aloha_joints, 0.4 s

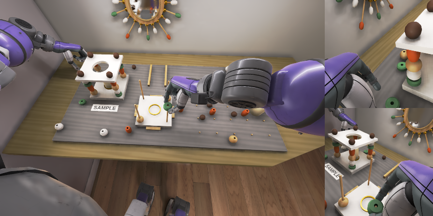R joints 103 35 -92 129 -126 51 -110, 356 79 150, -25 31 -92, 76 64 1, 13, tips 15 27 124, 15 66 125, 7 44 65, -10 42 57. L joints 78 63 -55 31 122 -74 -61, 481 541 60, -11 -30 -95, -94 34 0, 24, tips 15 -20 125, 15 -73 125, 6 -44 74, -10 -40 66. Torso joints 445. Base. Head 20 59. Camera 144 23 493, 48 18 -86, 34 -94 0
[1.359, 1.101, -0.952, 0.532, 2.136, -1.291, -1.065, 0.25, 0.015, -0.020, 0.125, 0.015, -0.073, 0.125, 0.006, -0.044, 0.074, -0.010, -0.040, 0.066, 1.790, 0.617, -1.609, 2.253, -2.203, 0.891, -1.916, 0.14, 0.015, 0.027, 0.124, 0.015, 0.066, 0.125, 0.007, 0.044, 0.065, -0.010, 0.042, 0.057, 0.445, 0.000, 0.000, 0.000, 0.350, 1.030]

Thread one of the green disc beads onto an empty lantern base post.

[1.359, 1.101, -0.952, 0.533, 2.136, -1.291, -1.064, 0.26, 0.015, -0.019, 0.125, 0.015, -0.073, 0.125, 0.006, -0.044, 0.074, -0.010, -0.040, 0.065, 1.636, 0.607, -1.672, 2.171, -2.380, 0.814, -1.937, 0.00, 0.016, 0.032, 0.123, 0.016, 0.060, 0.124, 0.007, 0.044, 0.065, -0.010, 0.043, 0.057, 0.445, 0.000, 0.000, 0.000, 0.350, 1.028]
